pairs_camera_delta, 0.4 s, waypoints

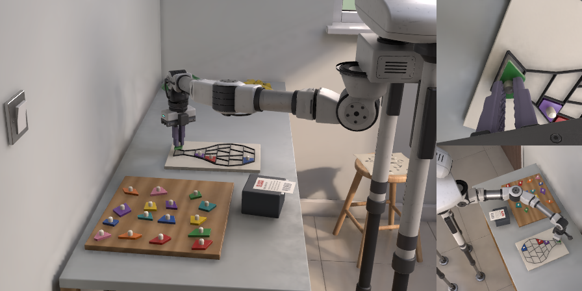R -137 -12 2119, -1 92 38, 84 -20 51, 11. Base. Camera 851, 2 -92 -38

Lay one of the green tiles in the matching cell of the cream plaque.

position x=+0 y=+16 z=+6 grip=-5 | base forward=+0 left=+0 turn_left=+0.0
